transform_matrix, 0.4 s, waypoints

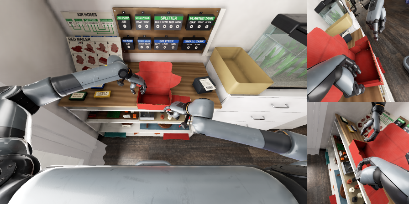R 395 -120 888, -2 -2 -100, 79 62 -3, 0, tips 35 77 95, 30 110 120, 6 40 65, -13 38 60. L 549 96 925, -5 13 -99, -30 94 14, 32, tips 16 -23 124, 26 -71 125, 6 -71 125, -15 -71 121. Base. Head 0 55. Camera 122 -1 1424, 57 0 -82, 0 -100 0
right matrix: -0.617 0.786 -0.023 0.395 0.787 0.617 -0.024 -0.120 -0.005 -0.033 -0.999 0.888; gripper: 0.000; thumb: 0.035 0.077 0.095; index: 0.030 0.110 0.120; middle: 0.006 0.040 0.065; ring: -0.013 0.038 0.060
left matrix: -0.952 -0.302 -0.045 0.549 -0.306 0.943 0.134 0.096 0.002 0.142 -0.990 0.925; gripper: 0.032; thumb: 0.016 -0.023 0.124; index: 0.026 -0.071 0.125; middle: 0.006 -0.071 0.125; ring: -0.015 -0.071 0.121
base: 0.000 0.000 0.000
head: -0.002 0.961

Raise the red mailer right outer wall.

right matrix: -0.531 0.843 0.085 0.383 0.847 0.529 0.048 -0.200 -0.004 0.098 -0.995 0.844; thumb: 0.036 0.078 0.095; index: 0.029 0.109 0.121; middle: 0.006 0.040 0.064; ring: -0.013 0.037 0.060
left matrix: -0.950 -0.310 -0.047 0.548 -0.313 0.940 0.138 0.096 0.001 0.146 -0.989 0.926; gripper: 0.031; thumb: 0.017 -0.023 0.124; middle: 0.006 -0.072 0.125; ring: -0.015 -0.072 0.121
